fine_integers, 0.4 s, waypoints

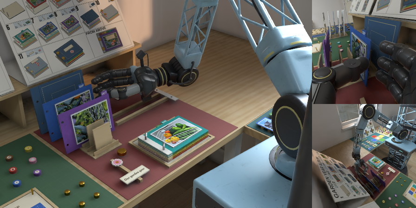R 695 119 96, 22 97 -6, 96 -23 -16, 14, tips 0 -3 170, 30 34 178, 0 35 178, -30 35 178. Camera -335 735 747, 68 -54 -50, -62 -78 0
69505,11907,9569,-14814,-10013,-12261,1417,0,-296,17005,3034,3418,17829,0,3450,17826,-3034,3455,17823

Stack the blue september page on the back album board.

69330,13608,9458,-14730,-10006,-12188,1194,0,-56,16945,3034,3432,17822,0,3464,17819,-3034,3469,17815
